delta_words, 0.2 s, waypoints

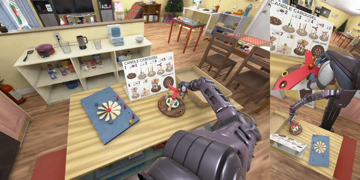R 293 537 537, -35 94 3, 4 -2 100, 15, tips 14 17 90, 15 51 92, 5 38 53, -8 36 47, -18 35 43. Base. Head -43 44. Camera 690, 0 70 72, 100 0 0

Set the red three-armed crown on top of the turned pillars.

R up 1 away 1 close 15t500503499i502492496m500500500r500500500l500500500 B500500500
